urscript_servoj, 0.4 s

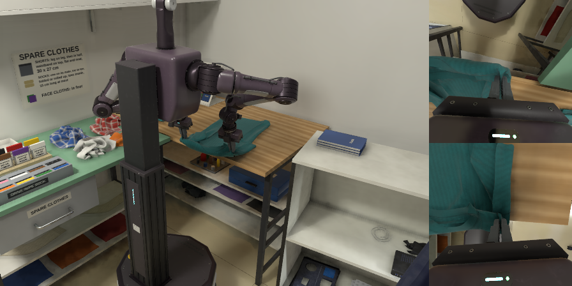R joints 79 47 -115 128 -58 -41 152, 343 -142 863, 29 5 -96, 17 -99 0, 4. L joints -24 35 -30 135 -11 -86 65, 295 142 863, 28 5 -96, -17 99 0, 4. Torso joints 789. Base. Camera -953 -1073 1661, 70 57 -43, 63 -77 2
servoj([1.3768, 0.8263, -2.0125, 2.2311, -1.0160, -0.7234, 2.6555]) # right
rq_move(246) # right
servoj([-0.4166, 0.6143, -0.5299, 2.3575, -0.1901, -1.4938, 1.1383]) # left
rq_move(246) # left
set_torso([0.789])
set_base([0.000, 0.000, 0.0000])

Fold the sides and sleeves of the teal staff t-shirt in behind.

servoj([1.3454, 0.8332, -2.0317, 2.2272, -0.9815, -0.7469, 2.6291]) # right
rq_move(240) # right
servoj([-0.4027, 0.6681, -0.5868, 2.3428, -0.1820, -1.4666, 1.1998]) # left
rq_move(255) # left
set_base([0.000, 0.000, -0.0001])
